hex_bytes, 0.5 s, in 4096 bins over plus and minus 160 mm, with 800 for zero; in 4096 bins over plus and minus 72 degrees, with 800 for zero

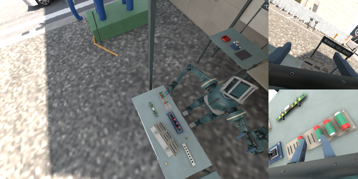R 306 1630 704, -55 75 -38, -17 34 92, 36. L 751 1097 -1, -89 7 -44, -44 -28 85, 110. Base. Camera 1743, -11 89 44, 99 12 0

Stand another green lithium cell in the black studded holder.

7EABC58C17828E262FAC2800800800800800800000800800800
